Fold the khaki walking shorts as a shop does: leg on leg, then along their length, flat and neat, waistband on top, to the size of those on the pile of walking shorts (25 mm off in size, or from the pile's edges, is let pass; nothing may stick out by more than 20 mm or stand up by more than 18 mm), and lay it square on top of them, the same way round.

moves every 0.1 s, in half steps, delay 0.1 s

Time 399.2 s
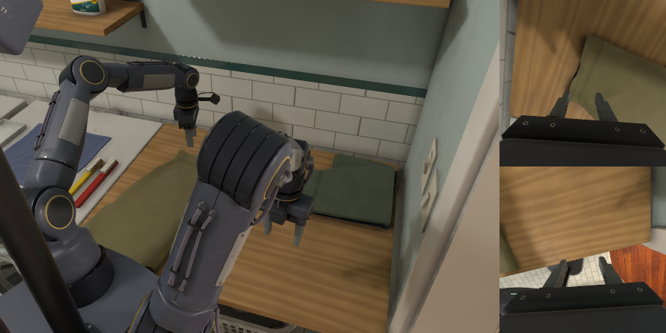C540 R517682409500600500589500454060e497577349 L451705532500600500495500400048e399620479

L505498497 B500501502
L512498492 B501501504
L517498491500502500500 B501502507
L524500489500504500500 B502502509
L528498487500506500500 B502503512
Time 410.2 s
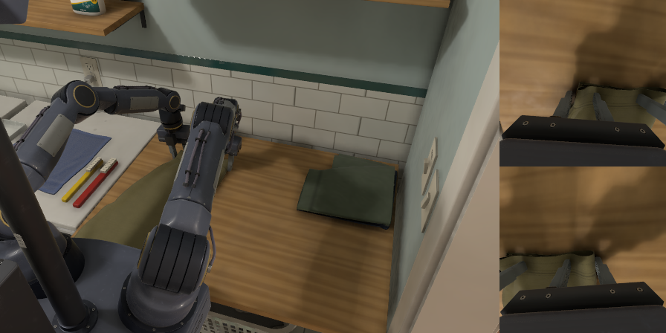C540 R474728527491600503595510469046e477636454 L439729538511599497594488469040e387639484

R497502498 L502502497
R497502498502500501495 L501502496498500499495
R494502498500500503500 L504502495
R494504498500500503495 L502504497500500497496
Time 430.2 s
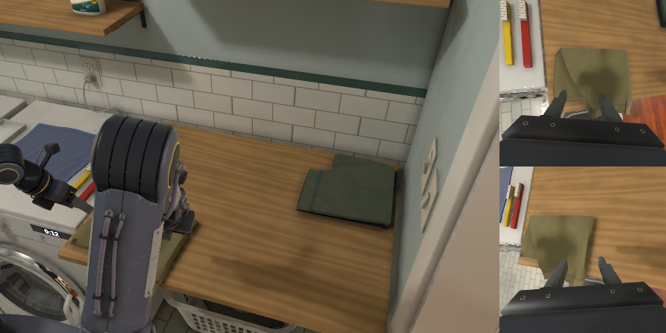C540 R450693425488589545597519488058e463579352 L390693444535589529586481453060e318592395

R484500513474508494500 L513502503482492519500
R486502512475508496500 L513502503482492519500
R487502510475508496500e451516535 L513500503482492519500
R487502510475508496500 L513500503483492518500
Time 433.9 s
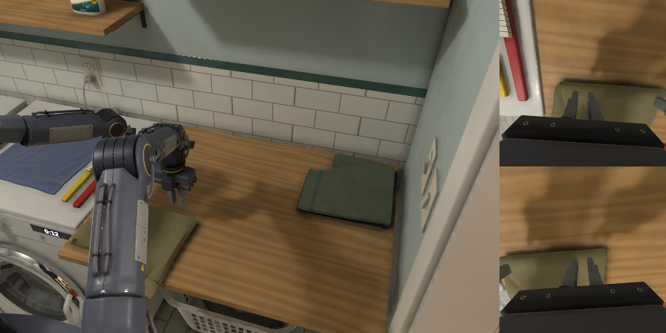C540 R447713468498600500595502467017e443619397 L408713481501600499594499467017e353628431

R501524498 L501526498
R501524498500500500497 L500526497501500498497
R500524497 L500524497e499522507
R500524497 L500522497e499522507
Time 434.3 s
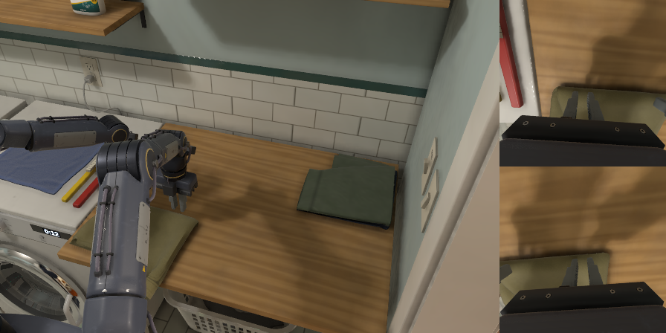C540 R447719468498600500594502467017e443622399 L408719481502600499594498467017e353631432

R500522497 L501520498
R501520498 L501518498
R500518497 L500518497
R500516497 L500516497
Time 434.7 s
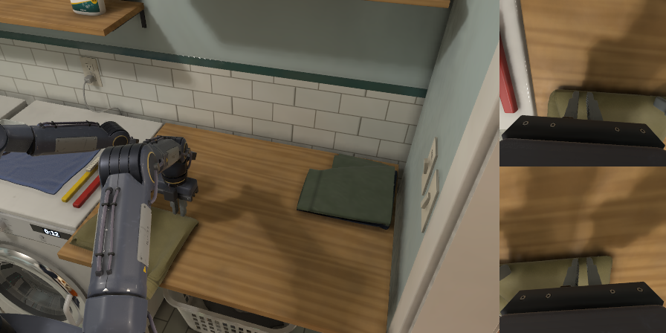C540 R447723468498600500594502467014e443625400 L408723481502600500594498467014e353634433

R500514497 L500514497
R501512498 L498514499
L498510499
hold
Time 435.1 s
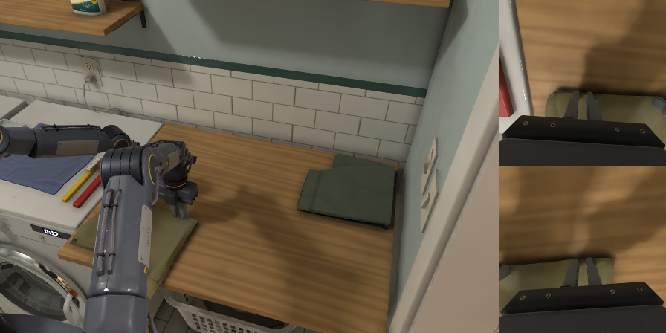C540 R447727468498600500594502467014e443627401 L408726481502600500594498467014e354635433

hold
hold
hold
R501502496
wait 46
R502488497 L497490498
R502472497 L497476498
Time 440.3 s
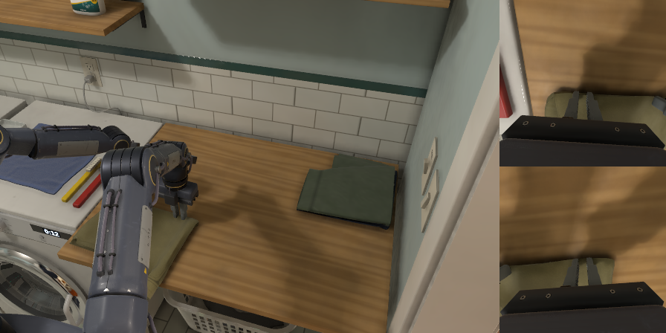C540 R447727468498600500594502467014e443627401 L409726481502600499594498467014e354636434

R500462497 L498464499
R500462497503500500540 L500462497500500500540
R500476497500500500540 L502474497500500500540
R500488497500500500540 L504488498500500500540
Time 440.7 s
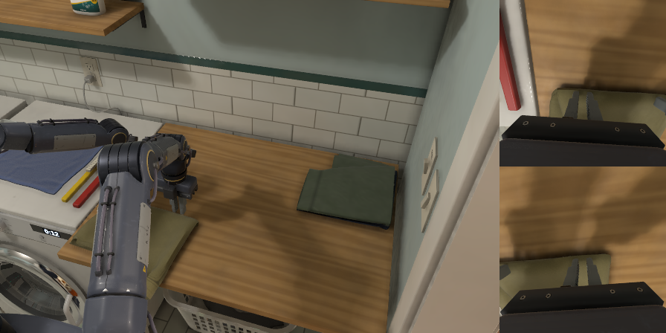C540 R447720468498600501594502467017e443623399 L408720481502600499594498467014e353632433

R497498498500500500540 L504496498500500500540
R497498498500500500540 L502496497500500500540
R498500496500500500535 L502498497502500501540
R500502497 L501500498502500501540
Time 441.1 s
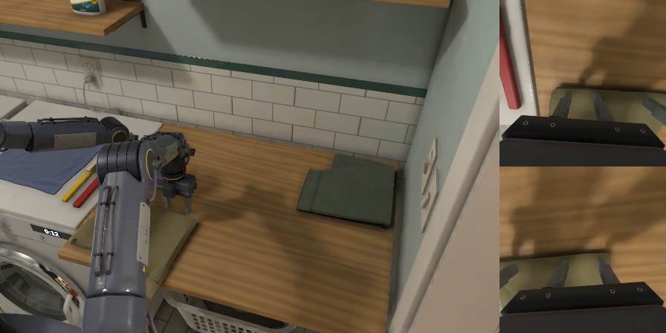C540 R447719468498600500594502467054e443622399 L409719481502600499594498467041e353631432

R500506497 L501506498500500500534
R501508498 L500510497
R501514498 L500514497
R501518498 L500518497
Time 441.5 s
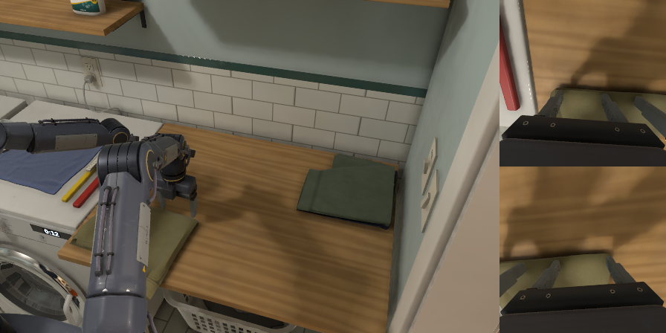C540 R447721468498600500594502466088e443623399 L409721481502600499594498467080e354632433

R500520497 L500520497
R500520497 L498520499
R500518497 L498518499
R500514497 L501514498
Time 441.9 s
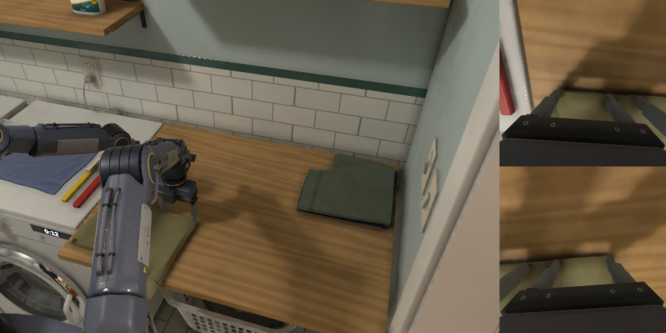C540 R446725468498600500594502467088e443626400 L409724481502600499594498467088e354634433

R501508496 L501508498
hold
hold
hold
hold
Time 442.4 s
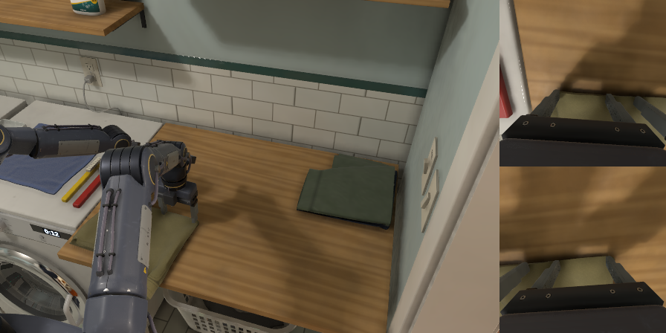C540 R446726468498600501594502466088e443627401 L409726482502600499594498467088e354635433

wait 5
R501492498500498500500 L498494496500500503500
R500482497 L498484496
R500472497 L500474497e498494499
R501466496 L500468497
R501462496 L498464496
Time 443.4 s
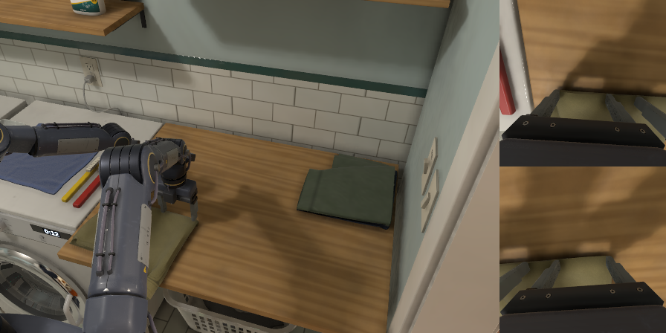C540 R446724468498600500594502467088e443625400 L409723481501600499594498467088e354634433

R501462496500500500494 L499462494502502501494
R502464494 L497464490
R503466487500500500489e494478488 L493466487500500500489
R504466475 L485468480
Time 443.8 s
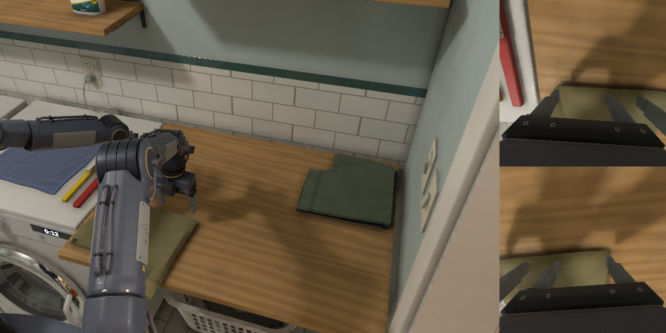C540 R447716468498600501594502467082e443620398 L408716481501600500594499466088e353630432

R505468468500500500496 L479470475500500500496
R507472465 L477472471
R507478465500500500497 L478478470499500502497
R506482467 L480482471
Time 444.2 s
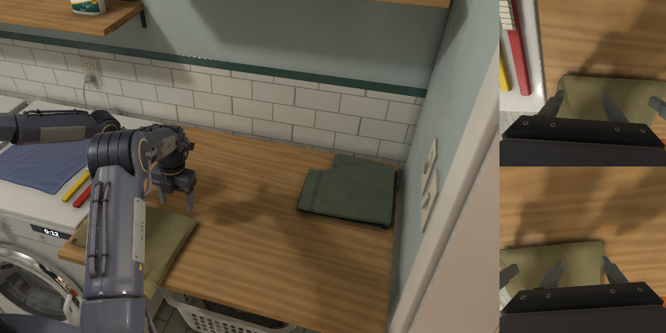C540 R448710462498600501594502467073e442612394 L405710476501600500594499467073e348623429

R506486469 L482486475500500500500
R505492481 L488492483
R502496491
hold
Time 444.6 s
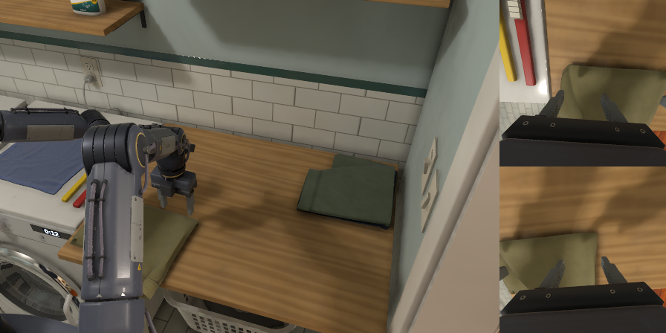C540 R449708457498600501594502467070e443607390 L401708472501600500594499467070e343619427

L501498498
hold
hold
R501498496500506500500
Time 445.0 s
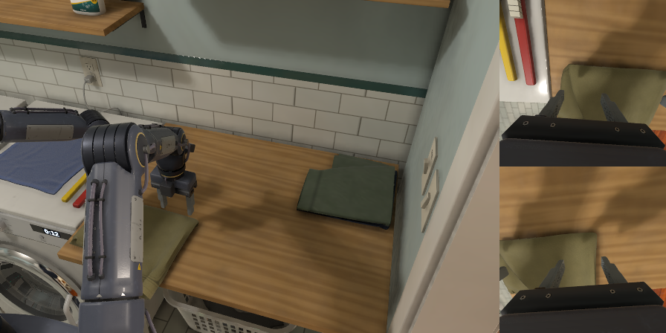C540 R449708457498600501594502467070e443607390 L401708472501600500594499467070e343618427

R501498493500516500500
R502498488500524500500
R501500486500530500500
R503500487500534500500
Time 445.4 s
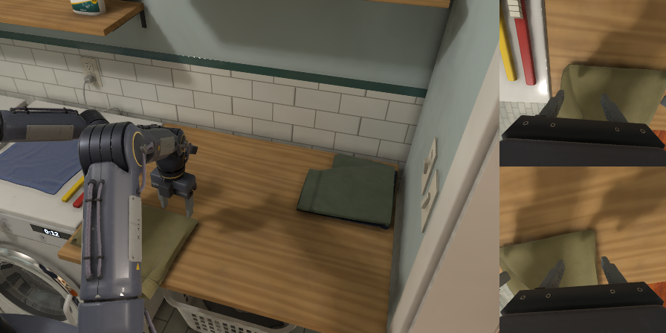C540 R449707455498600500590502456070e442606389 L401708472501600500594499467070e343618427

R503500487500536500500
R500498487500536500500
R501500486500534500500
R501500486500534500500
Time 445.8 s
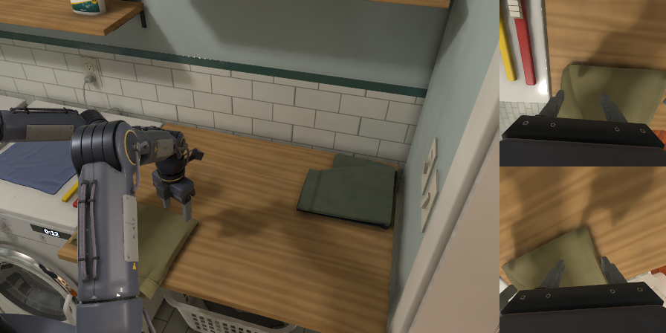C540 R449708453499600501576502435070e440605388 L401708472501600500594499467070e343618427

R503500487500534500500
R502500488498534499500
R503502487498534499500
R501502486500534500500
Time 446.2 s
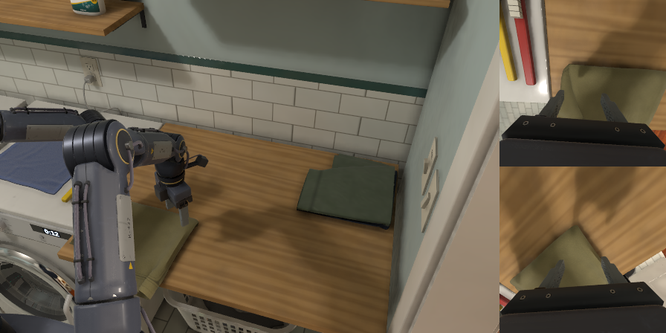C540 R449708451499600500558501418070e437604387 L401708472501600500594499467070e343618427

R501502486500534500500
R501502486500534500500
R501504486500534500500
R501504486500534500500
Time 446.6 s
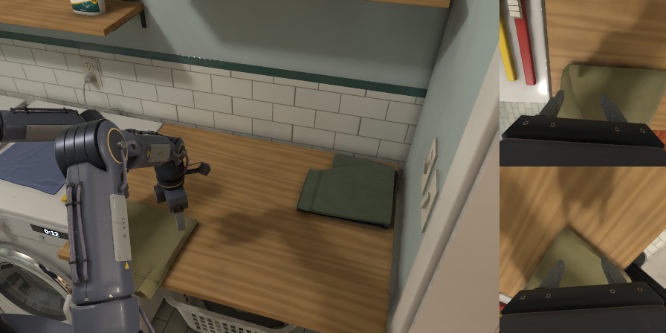C540 R449709448499600500536501407070e435604387 L401708472501600500594499467070e344618427

R503504487500534500500e480506499
R503504487500534500500e479508501
R501506486500534500500e482506501
R500506487500532500500e487504500
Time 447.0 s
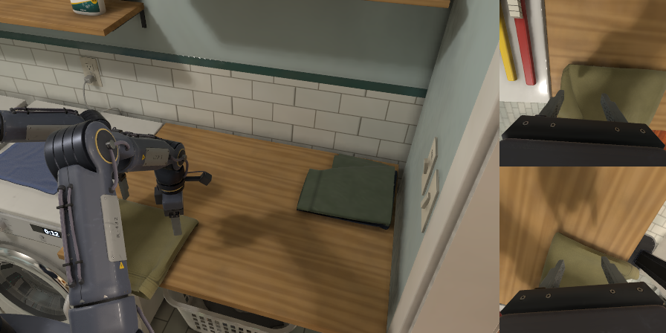C540 R450710446499600501512501401070e431604386 L401708472501600500594499467070e343619427

R501508486498534499500e489506501
R501508486498534499500e487506500
R500508484500534500500
R501512483500534500500
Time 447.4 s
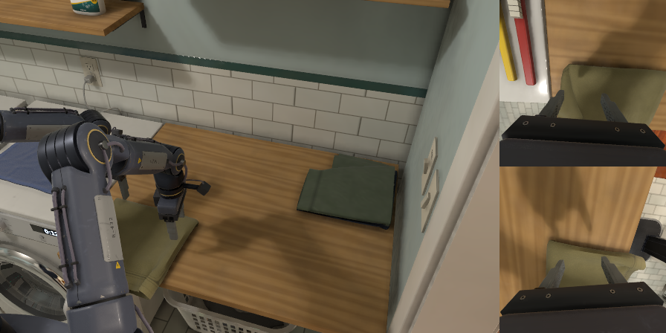C540 R450712444500600500488500401070e428604386 L401708472501600500594499467070e343619427

R502516484500532500500
R500524484500524500500
R498530486500516500500
R497532488
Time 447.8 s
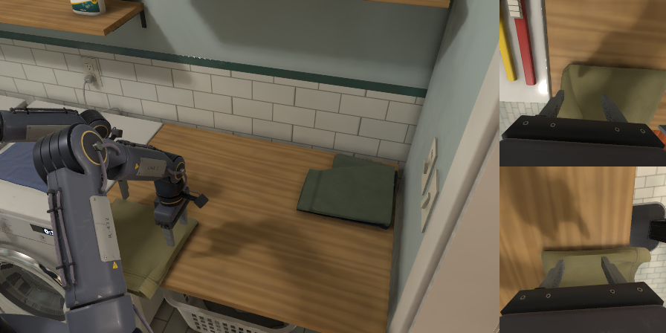C540 R450716441500600500468500405070e426606386 L401708472501600500594499467070e343619427

R499534492
R501532493
R501530496
R501524496
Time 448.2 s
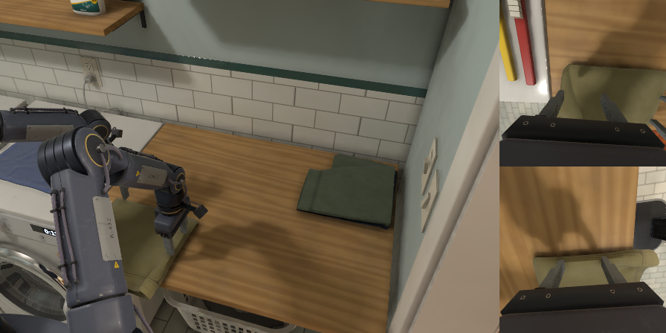C540 R450723440500600500467500406070e426609388 L401708472501600500594499467070e343619427

R500520497
R500512497
R500508497
R501504498
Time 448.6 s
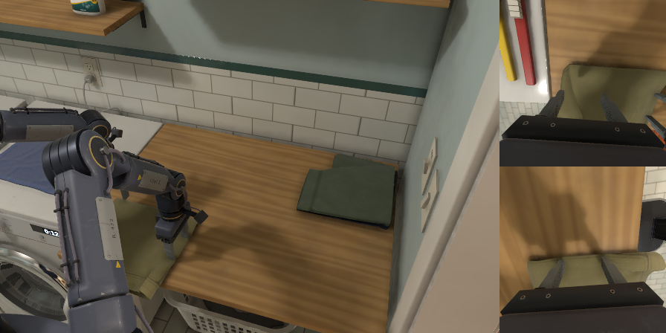C540 R449727439500600500467500406070e426611390 L401708472501600500594499467070e343619427

R502502497
hold
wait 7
R500484497500498500500 L493492492500496497500
R501468496500494500500 L484486485498492493500
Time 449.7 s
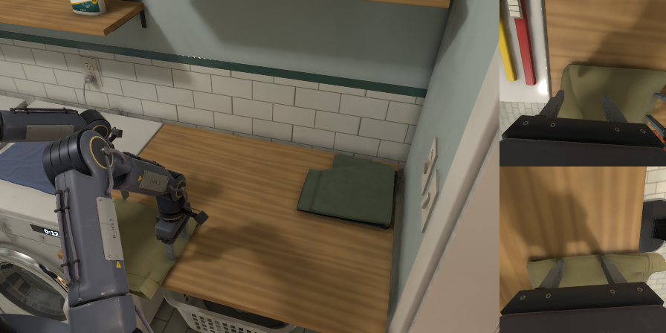C540 R449727439500600500467500406070e426612390 L401708472501600500594499467070e343619427

R503448492500488500500 L472480475496488486500
R506436489500484500500 L465478467495486481500e429484477
R507440485503480500500 L461478462494484475500
R511450480506474499500 L460480460494484472500
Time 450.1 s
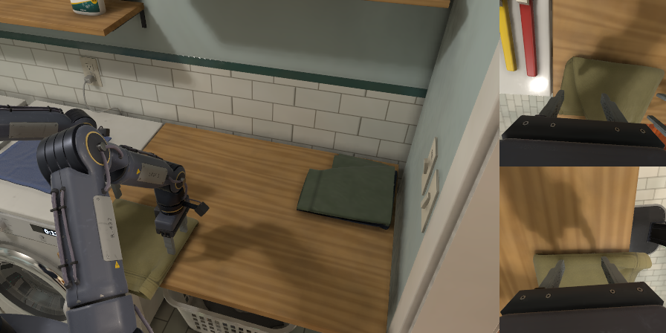C540 R450718438500600500474500404070e427605386 L396704468509600498596490474070e334615423

R514462476511472499500 L466486463494486472500
R518468471517472501500 L470490464496486473500
R518476468522472502500 L475492467497488475500
R518480468522474502500 L478494470497490478500
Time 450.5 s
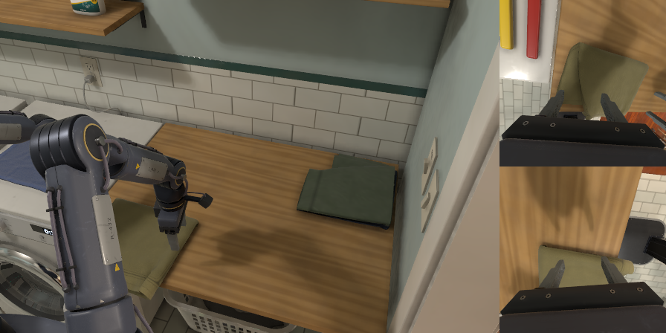C540 R453710434500600508492507401070e432595378 L388702460529596496594471485070e318612415

R518482468522476502500 L484496472496492479500
R516484467523476503500 L486498473496492479500
R515486468526476503500 L487496472496494479500
R513488467527478504500 L487498472499494479500
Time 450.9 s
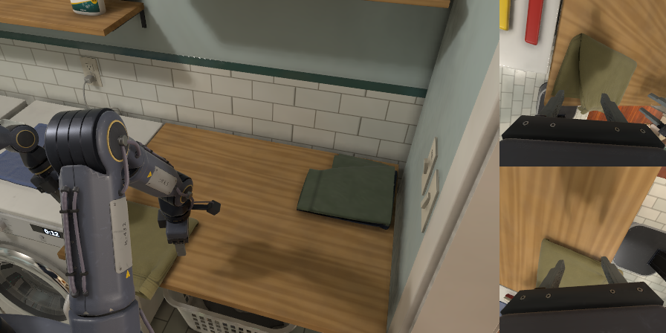C540 R456706428495597523510523403070e445586369 L384701455544590497589456492070e308612409

R512490466526478506500 L490498471499494479500
R511492467526480506500 L491498473499496479500
R510494472526482506500 L491500473498496480500
R507494475522484505500 L494502475498496480500e455536479
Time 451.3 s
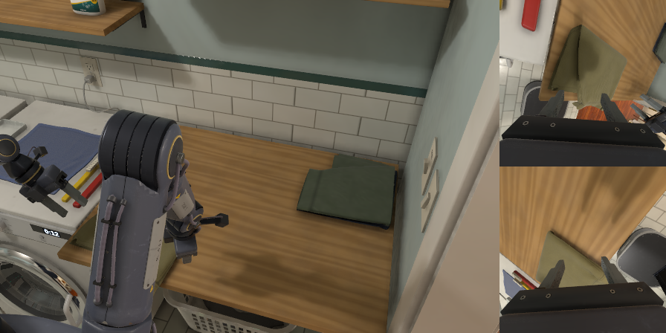C540 R458705422488592538522539411070e468583359 L382701450555583498583444496070e298615403

R504496475519486505500 L494504475498496480500
R500498477521488506500 L493506477499496482500
R499500479519488508500 L493508477499496482500
R499500479521488509500 L494510475499496479500
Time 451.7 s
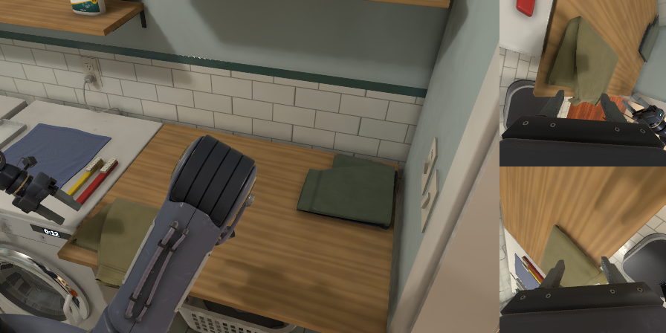C540 R459704417480583551531555422070e491589350 L380702445568574499574432499070e289622398

R497504478524486511500 L493512474502496476500
R499506476524486514500 L492514471502496476500
R500510474526486516500 L494516472500496474500
R497512475528486517500 L494518472501494473500
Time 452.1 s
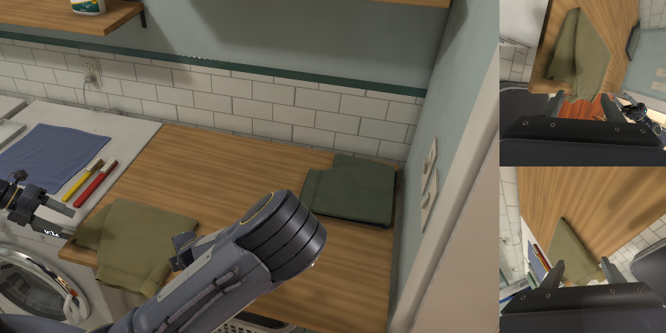C540 R459705413469573561533569435070e512604338 L379704440579562501562421501070e280633392

R497516475528486520500 L494520472501494473500
R497518475526486518500 L494520472501496473500
R499520476526486518500 L496522473500496474500
R497522478525486520500 L494524475503494474500
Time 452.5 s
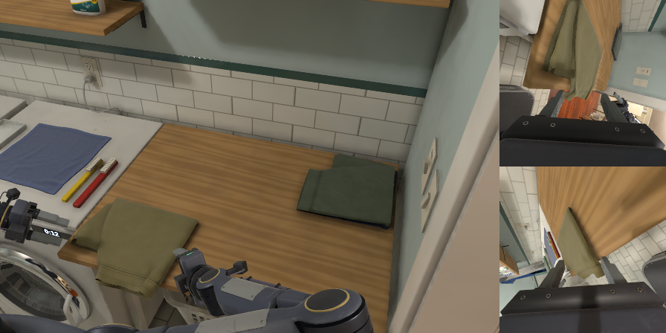C540 R458707408456558569530582451070e528631319 L378708435588548504547412502070e273651382

R497524478525486520500 L496522473503494474500
R496526476525486520500 L496524473503496474500
R493526477525486520500 L496524476502496476500
R495526478525486520500 L497524478502496476500
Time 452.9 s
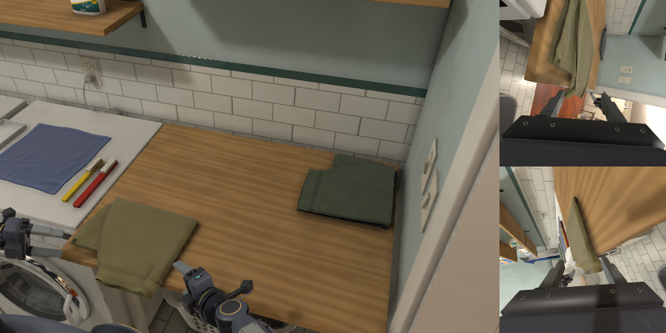C540 R457713403441535572521594472070e528664297 L377713429596528509528404502070e270669371

R493524479523486519500 L497522478502496478500
R494522482519488518500 L498520480502498481500
R494520485518490517500 L498520483502498481500
R496516486513492513500 L500516487501498486500e516550467
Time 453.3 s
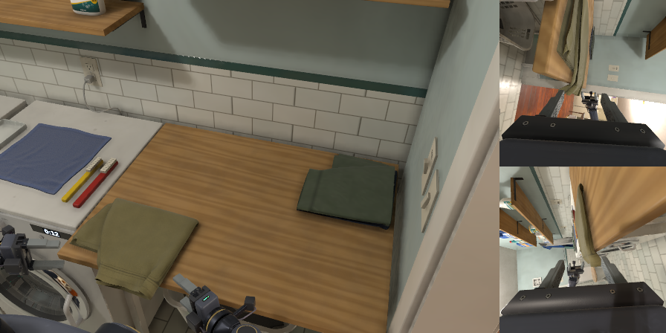C540 R457717400432517571511599487070e516688285 L376717425598514511514401501070e272684361

R497512490511494509500 L500510490500498490500e513536474
R498508493506496505500 L498506493501500493500e507520485
R500502497503498502500
R498500499
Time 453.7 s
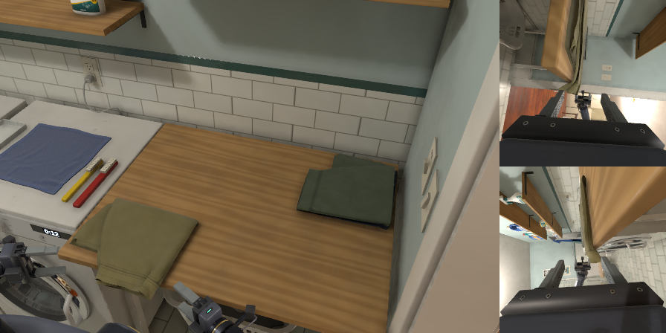C540 R456721397427504569503600497070e510697283 L376720423599505513505400500070e275692356

hold
L501500498
hold
hold
L500500500
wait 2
R500500500500500500503 L501500498500500500503
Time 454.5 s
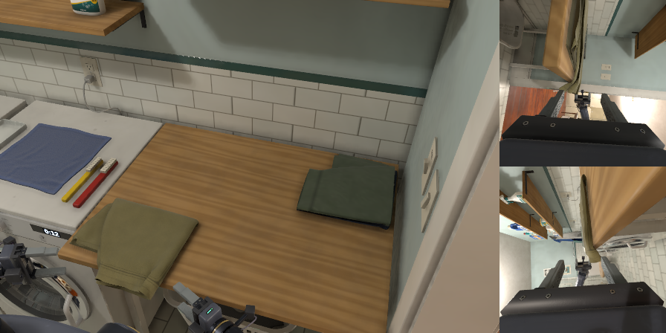C540 R456721397427504568503600498070e510698283 L376721423599504512504400500070e275692356

R494506498502500501500 L505506497
R487512497502500501508 L509512492500500497508
R481520498503500502500 L514522486501500496500
R474526500505500504514 L518528484499498494509
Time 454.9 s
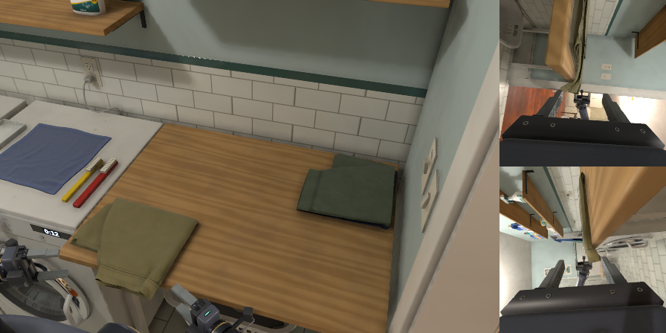C540 R454722397427503568502600498070e509699283 L377722422599503512503400500076e276693356

R470530502503500505500 L524530483499500494500
R470528502503500505508 L527528483502500494507
R466524504e487524513 L528526484502500494500
R465520505503500502503e498516519 L530522485501500496503
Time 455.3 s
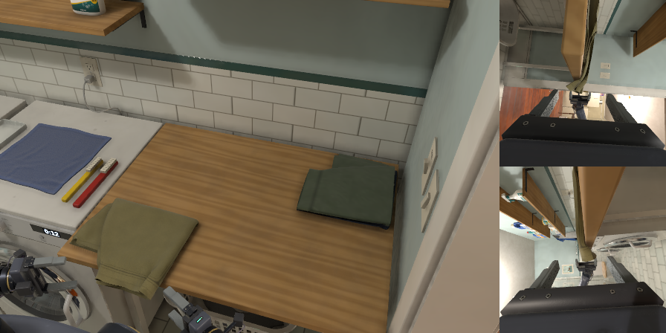C540 R448728398427498568498600501092e505706284 L382729419599498513498400499092e279700354

R464514510 L536514487
R462506513e506510525 L540506488500500500500
R461502517e511508532 L540500491
R464500520 L542500495e506504528
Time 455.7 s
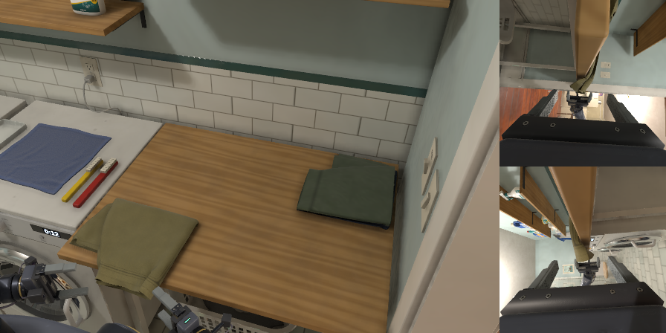C540 R440731400427497568498600502095e504709288 L390731416599496513496400499095e283705354

R467500525 L543500501e507504533
R470498528 L542500502
R473498527 L539500506
R477498525 L536498506
